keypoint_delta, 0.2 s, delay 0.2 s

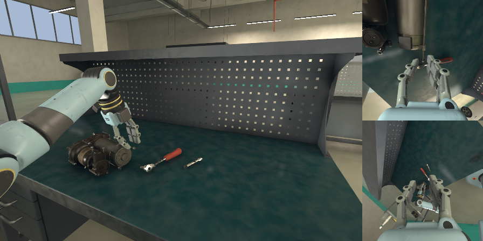R 290 -172 447, -23 86 45, 20 49 -85, 34. L -171 241 582, 22 93 29, 55 -37 75, 22. Head 26 16. Camera 338, 0 27 96, 100 0 0

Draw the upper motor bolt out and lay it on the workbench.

R500500500 L500505502502499500503499500
